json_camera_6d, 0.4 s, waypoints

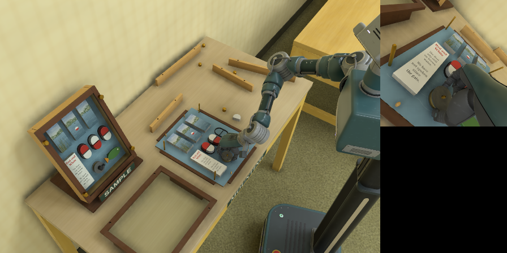R 156 125 1582, 0 64 77, -90 -33 28, 28, tips 15 16 124, 15 74 125, 6 45 62, -10 42 56, -22 41 51. Base. Camera 1326, 0 -63 -77
{"arm": {"position": [0.156, 0.125, 1.582], "rotation": [-0.428, 0.695, -0.578, -0.904, -0.326, 0.277], "gripper": 0.028, "thumb": [0.015, 0.016, 0.124], "index": [0.015, 0.074, 0.125], "middle": [0.006, 0.045, 0.062], "ring": [-0.010, 0.042, 0.056], "little": [-0.022, 0.041, 0.051]}, "base": [0.000, 0.000, 0.000]}

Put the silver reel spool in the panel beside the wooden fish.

{"arm": {"position": [0.156, 0.124, 1.582], "rotation": [-0.428, 0.694, -0.578, -0.904, -0.326, 0.277], "gripper": 0.035, "thumb": [0.015, 0.011, 0.124], "index": [0.015, 0.080, 0.125], "middle": [0.006, 0.044, 0.064], "ring": [-0.010, 0.042, 0.058], "little": [-0.021, 0.041, 0.052]}, "base": [0.000, 0.000, 0.000]}
